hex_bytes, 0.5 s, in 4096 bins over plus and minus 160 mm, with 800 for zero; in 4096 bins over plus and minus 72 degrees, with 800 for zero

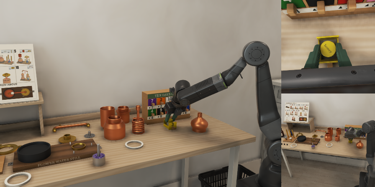R 163 455 1305, -21 86 46, 91 0 42, 32. Base. Camera 506, 0 23 97, 100 0 0

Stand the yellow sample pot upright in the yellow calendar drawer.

7C480586C8008008009D3800800800
